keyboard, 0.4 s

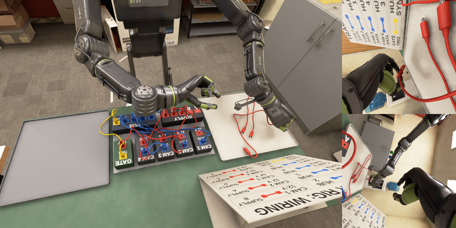R 156 384 319, 92 31 -25, 33 -22 92, 13, tips 15 27 124, 15 67 125, 6 43 74, -10 41 66, -22 39 59. L 509 566 359, 78 61 14, -18 0 98, 2, tips 18 -33 107, 19 -55 110, 6 -45 64, -10 -43 57, -22 -42 52. Base. Camera 625, 4 82 56, 100 -5 0

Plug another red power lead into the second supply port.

R> x1 L> a9 r5 w6 k1 q2 j7 x2 thumb 0 -2 -1 index 1 1 -2 little -1 0 -1
